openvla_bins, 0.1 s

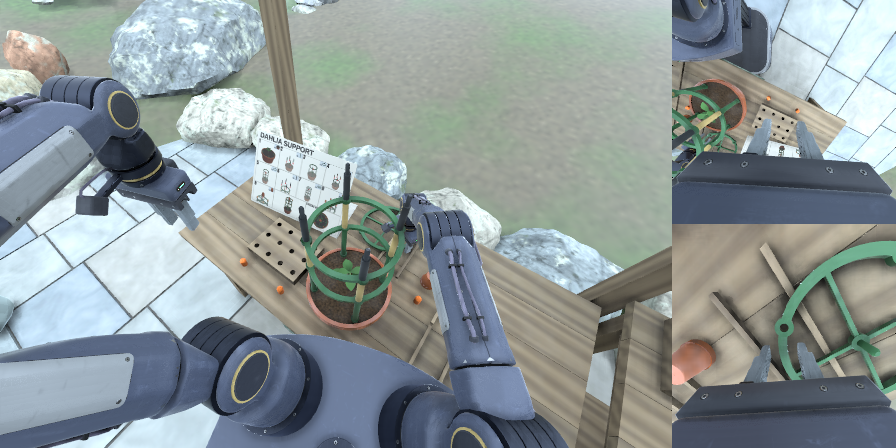R 253 79 1010, 6 63 78, -40 -70 60, 38. L -288 -7 504, 0 58 81, -96 -23 16, 36. Base. Camera 900, 0 -58 -81

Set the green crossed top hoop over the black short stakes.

128 128 128 129 128 128 0 128 128 128 128 128 128 83 128 128 128
